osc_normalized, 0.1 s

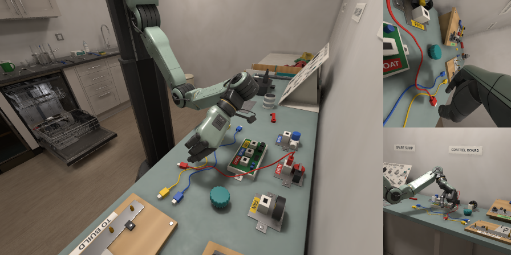R 640 -117 73, -49 -42 -77, 65 -76 1, 21, tips 19 28 149, 20 85 150, 8 52 89, -14 48 80. Base. Camera 1008 -336 459, -72 42 -56, 54 84 -6

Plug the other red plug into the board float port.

[-0.001, 0.000, -0.004, 0.000, 0.000, 0.000, 0.64, 0.000, 0.000, 0.000, 0.000, 0.000, 0.000, 0.000, 0.000, 0.000, 0.000, 0.000, 0.000, 0.000, 0.000, 0.000]
